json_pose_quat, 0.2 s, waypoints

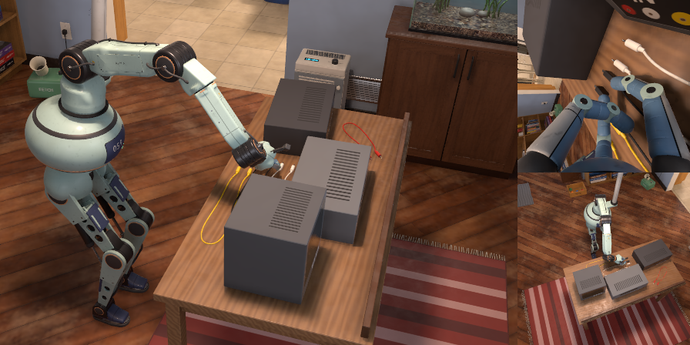R 607 47 63, 11 81 -57, -6 -57 -82, 28, tips 0 28 99, 16 10 146, -16 10 146. Base. Camera 997 -1728 1307, -19 79 -58, 97 26 3
{"arm": {"position": [0.607, 0.047, 0.063], "rotation": [0.460, -0.886, 0.053, -0.035], "gripper": 0.028, "thumb": [0.000, 0.028, 0.099], "index": [0.016, 0.010, 0.146], "middle": [-0.016, 0.010, 0.146]}, "base": [0.000, 0.000, 0.000]}

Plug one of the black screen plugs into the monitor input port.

{"arm": {"position": [0.606, 0.045, 0.047], "rotation": [0.460, -0.886, 0.053, -0.036], "thumb": [0.000, 0.028, 0.100]}}
